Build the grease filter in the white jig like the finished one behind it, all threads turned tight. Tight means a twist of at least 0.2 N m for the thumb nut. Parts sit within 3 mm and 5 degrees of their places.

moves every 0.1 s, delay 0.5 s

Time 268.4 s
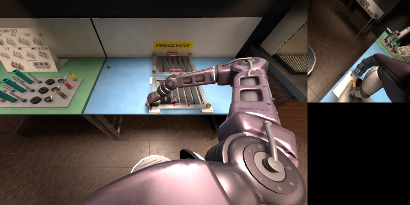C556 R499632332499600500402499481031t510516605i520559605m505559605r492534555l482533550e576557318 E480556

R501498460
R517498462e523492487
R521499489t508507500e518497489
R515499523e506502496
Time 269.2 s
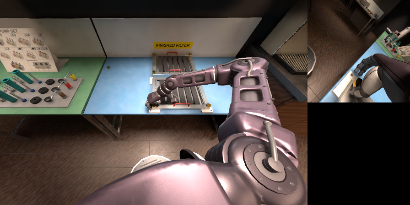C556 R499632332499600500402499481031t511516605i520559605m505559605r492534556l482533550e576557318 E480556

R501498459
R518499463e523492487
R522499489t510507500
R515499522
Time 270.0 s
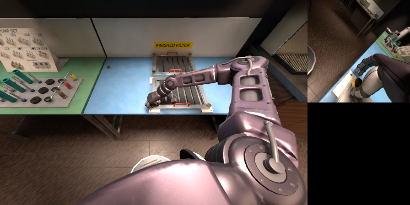C556 R499632332500600500402499481031t509516605i520559605m505560605r492534556l482533550e576556318 E480556

R501499459
R518498463
R522499489t510507500
R516499522
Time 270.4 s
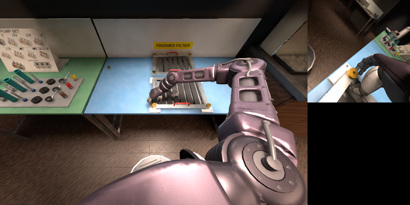C556 R500632343499600499402499481029t513519605i520562605m506561605r492534556l482533550e573559321 E480556

R497501539t501501499
R482501537t499500500m498494499
R478501510t499499500m498493499e479499512
R483500476m499498500e492491505
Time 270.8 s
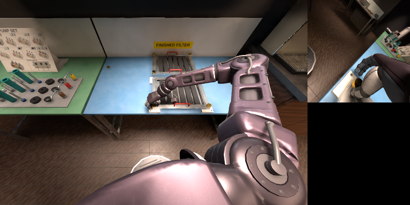C556 R499632332499600500402499481031t510516605i520559605m506560605r492534556l482533550e576555319 E480556

R501499459e511487495
R517499463m501501500e524491487
R522499489t510507500
R516499522t504504500
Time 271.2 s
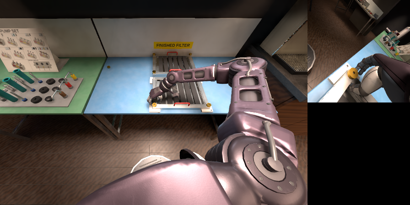C556 R500632343499600499402499481029t513520604i520562605m506561605r492534556l482533550e573558321 E480556

R498501539t501501500
R482501537m498494499
R478501510t499500500m499494499
R483500476m499498500e492492505
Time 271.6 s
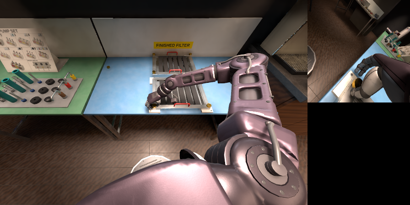C556 R499632332500600500402499481031t510515604i520559605m505559605r492534556l482533550e575554319 E480556

R501499459e509487496
R517498463m500501500
R522499489t510507500
R516499522t504504500
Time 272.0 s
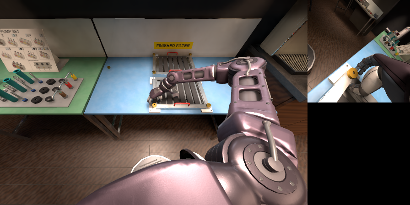C556 R500632343499600499402499481030t513519604i520562605m506561605r492534556l482533550e573558321 E480556

R498501539t501501500
R481501537m499493499
R478501510
R483500476m500498500e493490505
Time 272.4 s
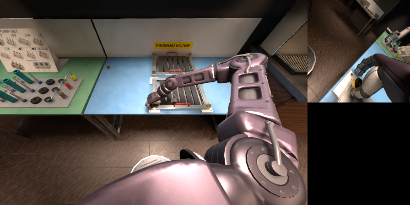C556 R499633332500600500402499481031t509516604i520559605m505559605r492534556l482533550e575554319 E480556

R501499458
R516498462m500501500
R513499488t510507500e516505490
R501499517t504504500
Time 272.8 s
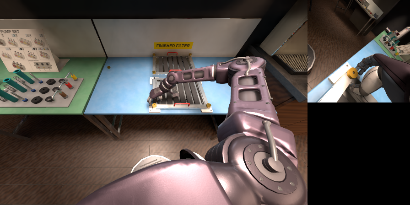C556 R500633343499600499402499481030t513519604i520562605m505561605r492534556l482533550e572558321 E480556

R496501522t501501500
hold
hold
hold
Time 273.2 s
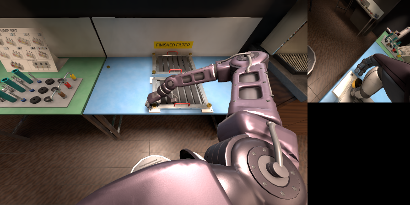C556 R499632331500600500402499481031t510515605i520559605m505559605r492534556l482533550e574553319 E480556

hold
hold
hold
R500500500
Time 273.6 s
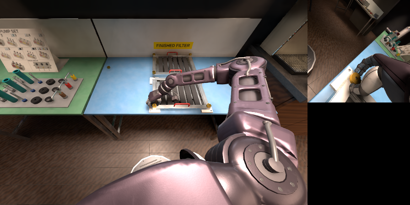C556 R500633337500600499402499481028t513519604i520559605m505560605r492534556l482533550e574557319 E480556

hold
hold
R499500500
hold
hold
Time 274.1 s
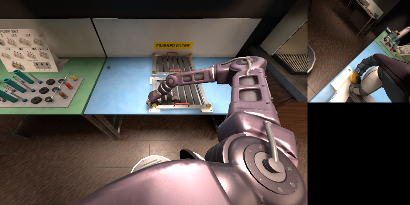C556 R500633337499600499402499481028t513519604i520559605m505560605r492534556l482533550e574557320 E480556

R498499507500501499500t500504499i500499500m500498499
R495499513t500513497i499494499m500494498r500500498l500500499
R490499502t500506499i500498500m500497499r500500499l501500500
R487500483501500500500t501514496i499493498m500493498r500500498l500501499
R500499468t500493502i501502501m500502502r500500501l500500501
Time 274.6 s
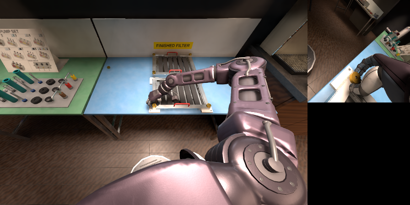C556 R500633338499600499402499481028t513519604i520559605m505560605r492534556l482533550e574557320 E480556

R515500465e520493489
R522500486t514497503m500504502e519496489
R516498518t512503501i500502500
R498499538t503502500
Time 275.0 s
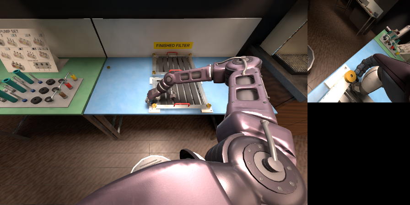C556 R497633340500600500402500482019t511524603i519556605m505556604r492534554l482533549e572557321 E480556

R482501538t500501499m498493498
R479502511m499492497
R484501477i499496500m500498500
R501498459t499500500i500499500e511487495
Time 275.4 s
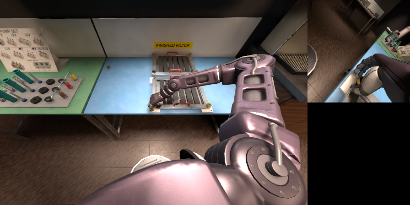C556 R502632333500600500402500482027t512519605i520557605m506560606r492534555l482533550e577554319 E480556

R517498462m500501500
R522499488t509508500m500501500
R516499521t504505500
R498500536t501502500
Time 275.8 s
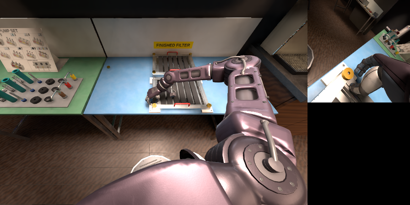C556 R497633341500600500402500482025t513520604i520559605m505557605r492534555l482533550e571557321 E480556

R483501534m498493499
R478502514t499499500m498491498e479500512
R480501488i499496499m500498499e486494508
R493498470e501491500
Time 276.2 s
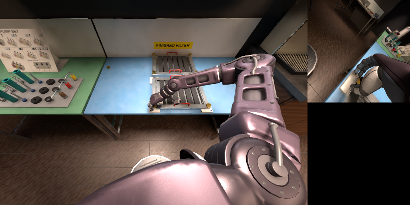C556 R503632333500600500402500482026t512520604i520558605m506560606r492534555l482533550e577554319 E480556

R507498466e512491494
R519499475t509505500
R523498491t513510500
R517499515t505505500i500501501
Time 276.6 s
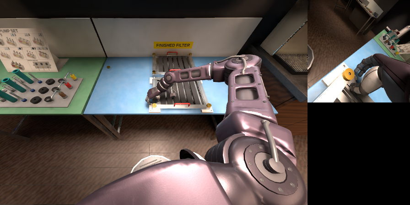C556 R497633341500600500402500482025t513521604i520558605m505557605r492534555l482533550e571557321 E480556

R506500530t500501500
R491501533
R482502527m498488498
R479501508i497492499m498489498e482498510
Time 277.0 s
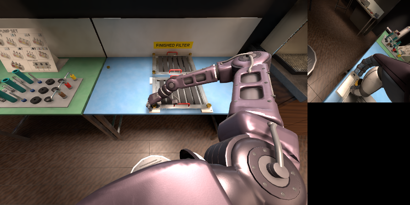C556 R501632332500600500402500482027t511519605i520557605m505558605r492534555l482533550e574553320 E480556

R481500485i498494499m499498500e488492507
R492498469i500499499m500501500
R506499465
R518499474t509506500e522502487
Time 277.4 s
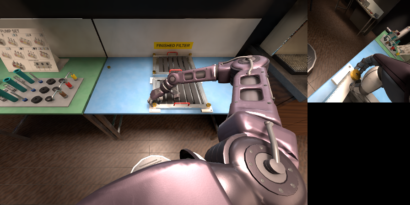C556 R501632342500600500402500482029t513521604i522564606m506561606r492534555l482533550e575556320 E480556

R523499490t514510500
R518499515
R507500528t500501500
R494501520
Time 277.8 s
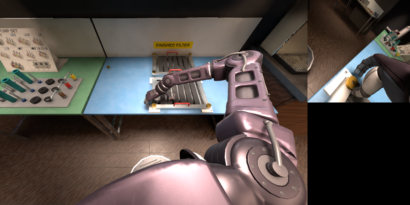C556 R496632336500600501402500482031t503514604i520557605m505557605r492534555l482533550e570554322 E480556

R486501506m497488498
R488500500t499499500m497486497
Ri498500501m498490498
Rm499494498
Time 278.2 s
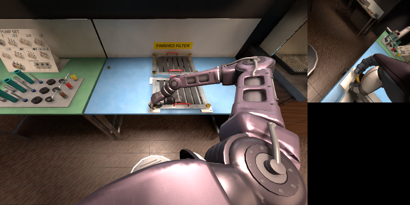C556 R503633336500600500402500482027t515522604i520558605m508566606r492534555l482533550e578556319 E480556

Rm499496499
Ri500499500m500497499
R500500500t500504500i501493499m501500500
R500499501m501501500
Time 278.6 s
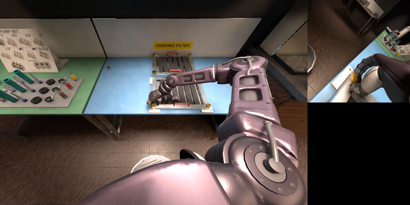C556 R500633337500600500402500482024t513521604i520558605m505557605r492534555l482533550e574556319 E480556

Rt500504500i500494499
R499499500t500505499i499497499m500497499
Rt501516495i498492497m500491497r500500498l500500498
Rt501521492i498489496m499489496l501500498
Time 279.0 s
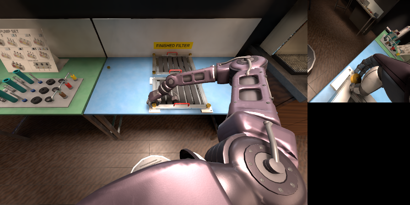C556 R500633337500600500402500482024t513521604i519558606m504556605r492534555l482533550e574556320 E480556

R499499500500504500500r500500497
R499499500500512500500t501522491i498488496m499489495l501501498
R499499500500520500500t502525490i498487496m500488495r500500498e502485500
R499499500500525500500t503527488i498485495m500486494r500500498l500500498e501485500
R499499500500527500500r499500498l500500498
R499499499500531500500t506527488i497487495r499500498
